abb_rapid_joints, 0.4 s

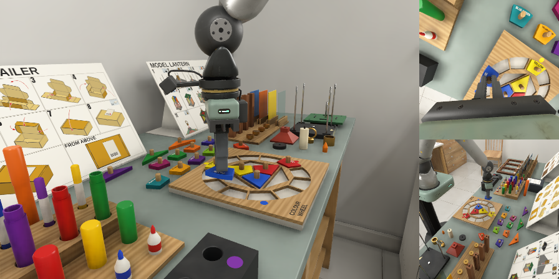R joints 11 35 28 113 -27 38 -1, 502 97 859, 0 0 -100, 58 -82 0, 11. Torso joints 504. Base. Camera 284 486 1040, 50 -81 -29, -85 -52 -3
MoveAbsJ [10.8,35.3,28.2,113.0,-26.5,37.9,-0.9], vmax, fine, tool0;
g_MoveTo 10.7;
Set_torso [503.9];
Set_base [0.0,0.0,0.0];

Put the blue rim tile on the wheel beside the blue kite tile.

MoveAbsJ [18.0,32.0,33.5,126.2,-35.0,30.9,-16.7], vmax, fine, tool0;
g_MoveTo 0.0;
Set_base [0.0,-0.1,0.0];
